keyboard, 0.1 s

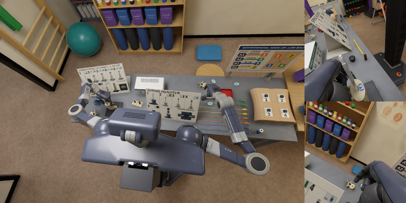R 228 959 460, -24 95 19, 11 -17 98, 30, tips 15 16 125, 15 78 125, 6 43 74, -10 40 66, -22 39 59. L -541 1147 500, -3 93 -38, -99 1 12, 29, tips 14 -16 124, 14 -75 125, 6 -45 63, -10 -43 55, -22 -42 51. Base. Camera 1305, -12 91 40, 99 14 0

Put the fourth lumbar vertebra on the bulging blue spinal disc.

R> x1 L> f2 x15
